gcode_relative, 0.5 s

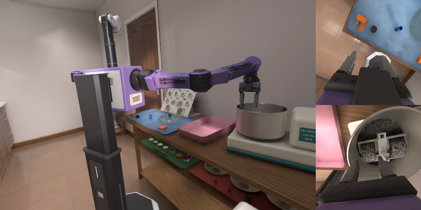R 323 -715 242, -9 1 -100, -13 -99 0, 56. L 406 281 223, 24 -1 -97, -5 -100 0, 70. Base. Camera -638 -767 463, 81 54 -22, 54 -84 -7

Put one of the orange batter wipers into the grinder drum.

T1 G91 G1 X31.6 Y79.7 Z21.0 A-1.0 B-8.0 C2.4 S55.8
T2 G91 G1 X-15.3 Y-125.9 Z-49.5 A0.6 B4.2 C-2.0 S69.7
